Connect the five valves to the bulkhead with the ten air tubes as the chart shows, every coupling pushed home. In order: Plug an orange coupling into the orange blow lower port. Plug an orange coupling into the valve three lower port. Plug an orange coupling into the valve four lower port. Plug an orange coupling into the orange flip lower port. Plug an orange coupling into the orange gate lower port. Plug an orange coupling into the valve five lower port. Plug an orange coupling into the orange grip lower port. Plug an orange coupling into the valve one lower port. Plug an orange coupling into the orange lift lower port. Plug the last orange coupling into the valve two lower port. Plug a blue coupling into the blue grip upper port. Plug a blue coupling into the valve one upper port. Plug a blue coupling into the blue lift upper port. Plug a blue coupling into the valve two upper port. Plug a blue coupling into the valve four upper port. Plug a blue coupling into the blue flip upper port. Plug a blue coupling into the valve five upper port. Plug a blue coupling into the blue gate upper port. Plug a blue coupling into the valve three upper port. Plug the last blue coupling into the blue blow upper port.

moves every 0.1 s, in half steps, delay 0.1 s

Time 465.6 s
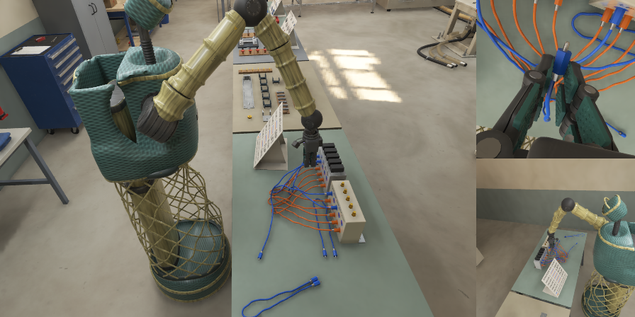C541 R571729511506600498502498400015e509571528

R539586554502500498500e552572507
R532580538e548568500
R521568521e536556502
R514552509e528544497
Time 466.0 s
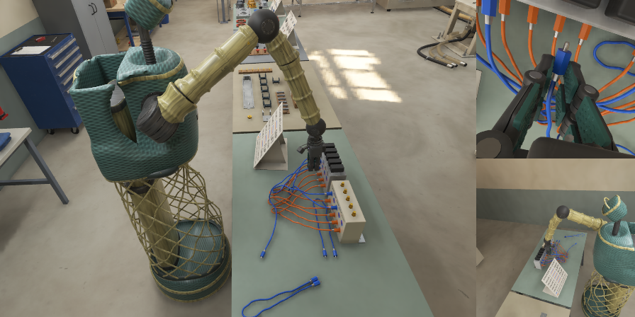C541 R579747521506600499502499400015e519586530

R508532502e518528495
R504518500e510514497
Re504506498
hold
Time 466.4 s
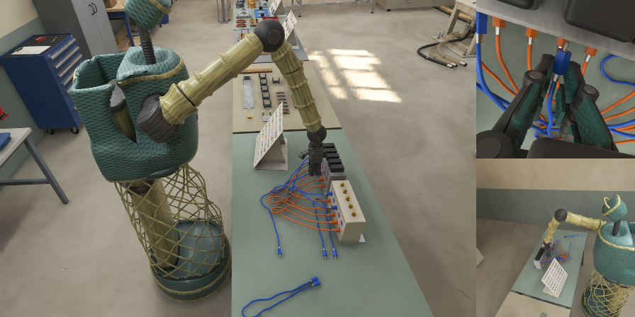C541 R580754522507600499502499400015e522590529

hold
hold
hold
R504500502
R506498502
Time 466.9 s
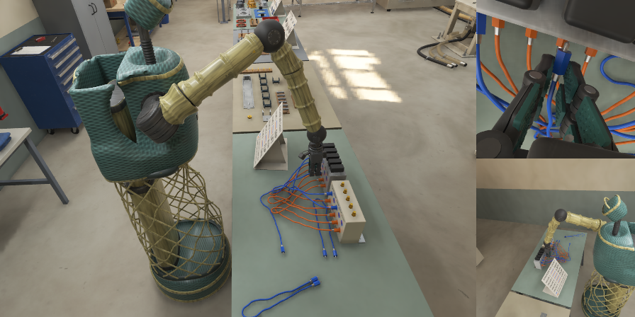C541 R580754522507600499502499400015e522590530

R508498500
R510500500
R510500500
R512500501
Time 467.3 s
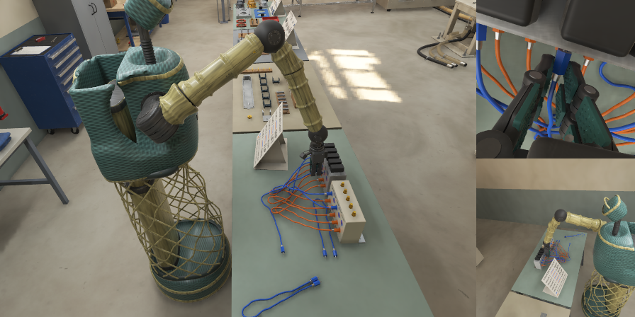C541 R582754522507600499502499400015e522591530

R514500501
R514498501
R516500499
R516500499
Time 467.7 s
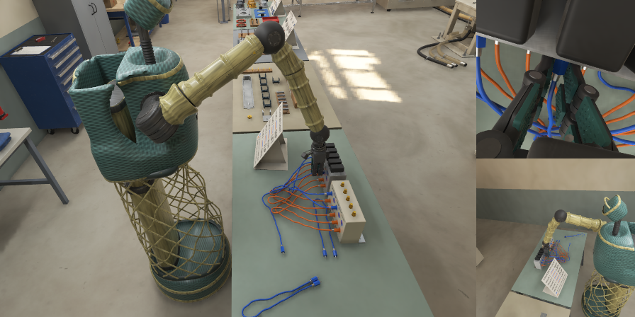C541 R584754522506600499502499400015e522592530

R514500501
R510500500
hold
hold
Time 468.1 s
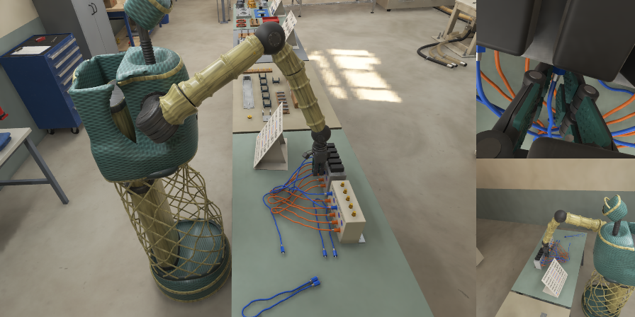C541 R585754522506600499502499400015e523592530

R502500500
R496500500
hold
hold
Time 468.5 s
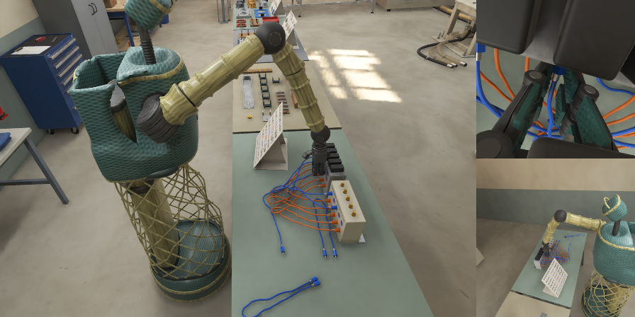C541 R584754522507600499502499400015e522592530

R496498500500500502514
R496500500500502502513
hold
hold
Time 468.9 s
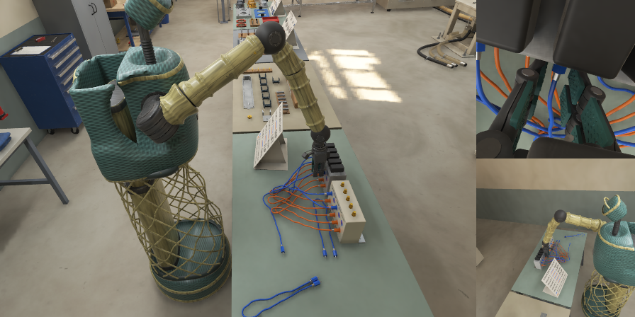C541 R584754522506600499501499400028e522592530

R500498500
R498492500
R494480500
R486462495
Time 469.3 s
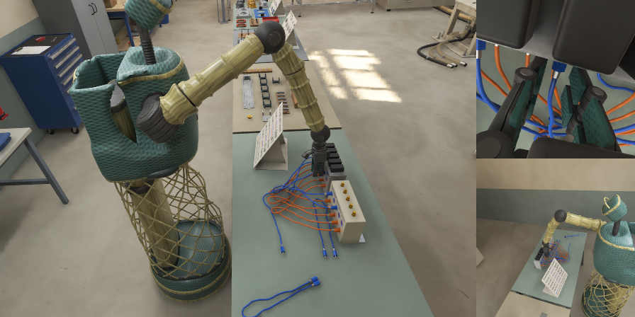C541 R584752522506600499501499400028e521590530

R479444487500504500500
R469430472500512500500
R460424456500520500500
R451438437500528500500
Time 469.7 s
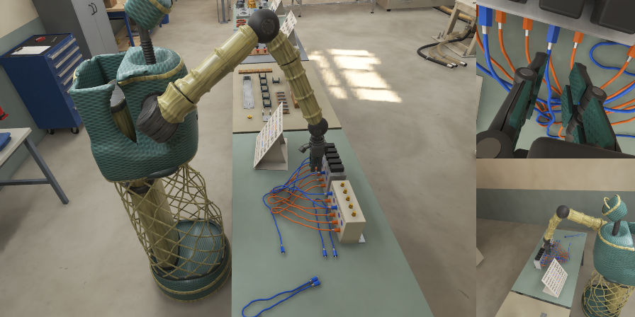C541 R577738516507600499493499400028e514577528

R444458421500536502500
R439484407500542502500
R433502401500548502500
R431512396500550502500
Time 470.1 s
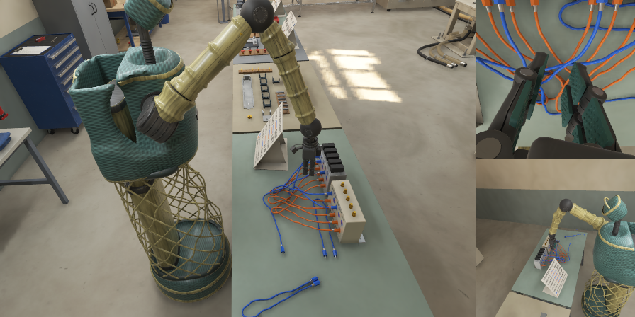C541 R564733497506600497463499407028e511568518

R429516396500550502500
R429518394498552502500
R431516394498552500500e513498433
R433514395498554500500e512500424
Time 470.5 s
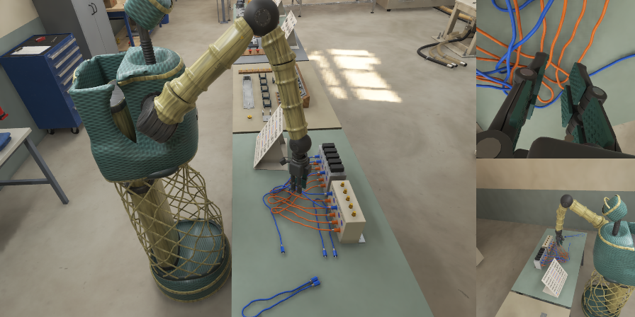C541 R549736474505600495431500428028e514566502

R433514393498556502500
R435514393500556502500
R437512395500554500500
R443512403498550502500
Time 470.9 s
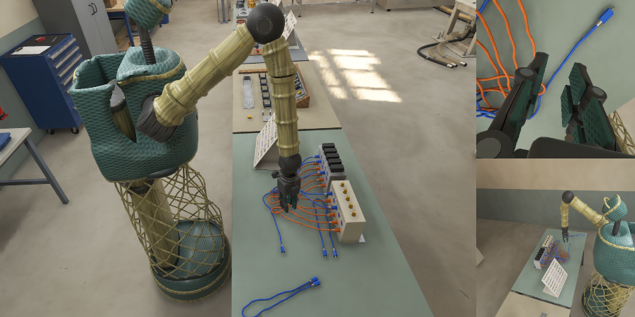C541 R535739451502600494407500463028e515566479

R454510420498542502500
R467506446498530500500
R480502467498518500500
R489500483
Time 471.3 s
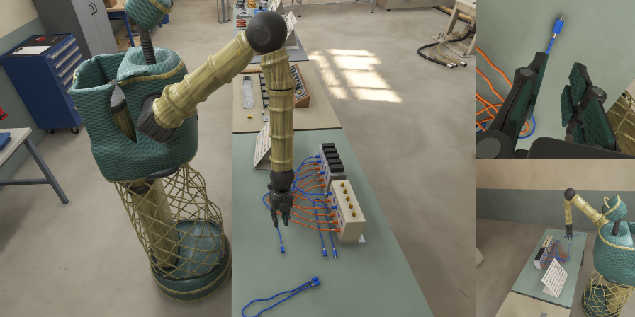C541 R528741437500600493401499486028e514567467

R498500496500502500500
hold
hold
hold
